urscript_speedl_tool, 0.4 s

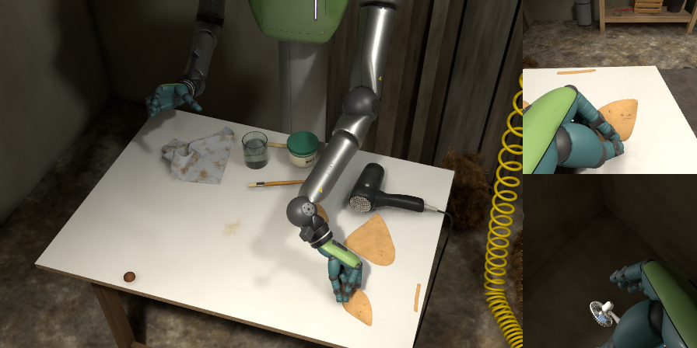R -270 1030 1257, 37 -17 -91, -88 -37 -29, 96, tips 15 -12 123, 21 106 124, 4 106 125, -13 107 122, -28 104 102. L 130 1271 829, -6 80 -59, -99 2 12, 0, tips 16 -39 126, 17 -52 126, 6 -43 74, -10 -40 66, -22 -39 59. Camera 1287, -4 72 70, 100 5 0

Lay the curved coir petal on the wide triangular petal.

speedl(in_tool([0.000, 0.000, 0.000, 0.00, 0.00, 0.00]), a=5) # right
rq_move(0) # right
set_thumb([0.000, 0.000, 0.000]) # right
set_index([0.000, 0.000, 0.000]) # right
set_middle([0.000, 0.000, 0.000]) # right
set_ring([0.000, 0.000, 0.000]) # right
set_little([0.000, 0.000, 0.000]) # right
speedl(in_tool([0.024, -0.006, -0.049, 0.00, 0.00, 0.00]), a=5) # left
rq_move(254) # left
set_thumb([0.000, 0.000, 0.000]) # left
set_index([0.000, 0.000, 0.000]) # left
set_middle([0.000, 0.000, -0.009]) # left
set_ring([0.000, 0.000, -0.007]) # left
set_little([0.001, 0.000, -0.006]) # left
